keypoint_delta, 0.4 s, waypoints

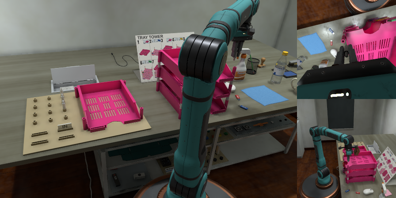R 435 412 1121, -1 100 0, -94 -1 -35, 14. Camera 734, 2 52 85, 100 -4 0

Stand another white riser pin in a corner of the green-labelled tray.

R515520504489500495515500505
